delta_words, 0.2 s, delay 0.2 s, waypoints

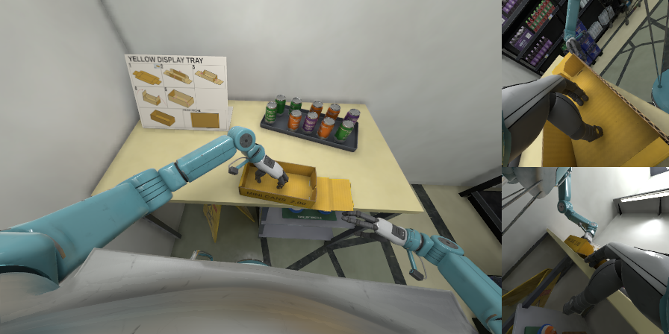R 354 598 161, -62 71 34, -62 -71 35, 93, tips 15 -7 124, 21 101 126, 5 101 126. L 70 551 305, 1 100 1, -96 1 27, 59, tips 16 -8 124, 21 -82 125, 4 -82 125. Base. Camera 1418, 0 82 57, 100 0 0

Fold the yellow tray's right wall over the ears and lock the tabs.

R left 14 up 50 away 15 tipnear 2 tipright 3 close 9t500507500i500495499m499494500 L left 3 down 11 near 2 tipleft 1 close 4t500497500i500500500m500500500 B500500500
